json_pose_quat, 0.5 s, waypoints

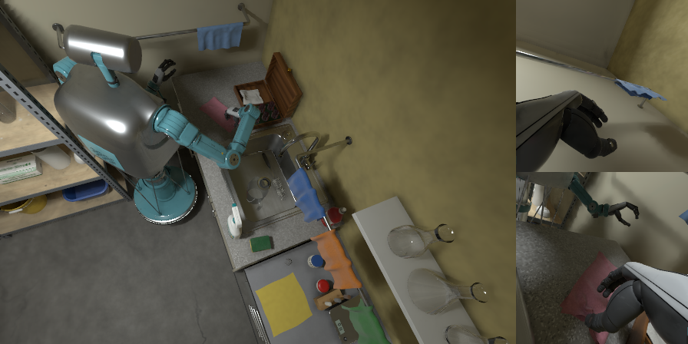R 407 -313 40, 1 5 -100, 26 96 5, 44, tips 15 17 124, 21 77 126, 4 76 125. L 467 100 160, 97 -24 -3, -3 -1 -100, 33, tips 15 -23 124, 21 -71 125, 4 -71 125. Base. Camera -370 -675 1278, 42 6 -91, 45 -88 15
{"right": {"position": [0.407, -0.313, 0.040], "rotation": [0.003, 0.132, 0.991, 0.024], "gripper": 0.044, "thumb": [0.015, 0.017, 0.124], "index": [0.021, 0.077, 0.126], "middle": [0.004, 0.076, 0.125]}, "left": {"position": [0.467, 0.100, 0.160], "rotation": [0.425, -0.446, 0.563, -0.551], "gripper": 0.033, "thumb": [0.015, -0.023, 0.124], "index": [0.021, -0.071, 0.125], "middle": [0.004, -0.071, 0.125]}, "base": [0.000, 0.000, 0.000]}

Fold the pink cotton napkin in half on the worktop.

{"right": {"position": [0.404, -0.303, 0.046], "rotation": [0.003, 0.131, 0.991, 0.025], "thumb": [0.015, 0.017, 0.125], "index": [0.021, 0.076, 0.126]}, "left": {"index": [0.021, -0.070, 0.125]}}
